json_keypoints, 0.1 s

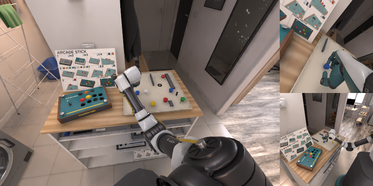R 556 -374 92, 0 0 -100, 80 -60 0, 15, tips 17 26 106, 17 68 107, 6 43 74, -10 41 66, -21 39 60. Base. Head -38 42. Camera 71 -55 611, 57 -45 -69, -61 -79 2
{"arm": {"points": [555.3, -374.2, 212.1, 541.5, -363.2, 92.0, 569.8, -384.4, 92.1], "thumb": [17.3, 25.5, 106.3], "index": [17.4, 68.4, 107.3], "middle": [6.0, 43.4, 74.2], "ring": [-9.6, 40.6, 66.3], "little": [-20.8, 39.3, 59.6]}, "base": [0.0, 0.0, 0.000], "head": [-0.662, 0.733]}

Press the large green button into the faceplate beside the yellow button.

{"arm": {"points": [520.7, -422.6, 210.1, 508.8, -409.3, 90.1, 533.3, -435.0, 90.1], "index": [17.3, 68.9, 107.7], "middle": [5.7, 43.2, 74.1], "ring": [-9.6, 40.6, 66.5], "little": [-21.4, 39.4, 58.9]}, "base": [-0.1, -0.1, 0.000]}
